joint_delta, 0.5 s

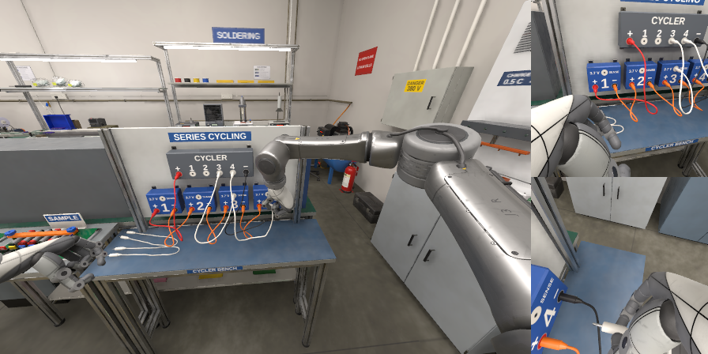R joints 100 45 -89 84 -86 83 -10, 662 -65 953, 36 44 -82, -17 -83 -53, 0, tips 18 41 120, 19 61 123, 7 49 68, -11 46 60. L joints -3 60 31 120 -94 79 -144, 450 361 962, 5 -57 -82, -100 -9 0, 11, tips 17 -31 122, 18 -70 123, 7 -47 80, -11 -43 71. Torso joints 609. Base. Camera 146 -5 1339, 90 -7 -44, -8 -100 0

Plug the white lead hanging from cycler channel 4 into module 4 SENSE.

R530431452418399509427500t503527487i506473481m500499500r500499500 L500500500501500500501499t500500500i500500500m500500500r500500500
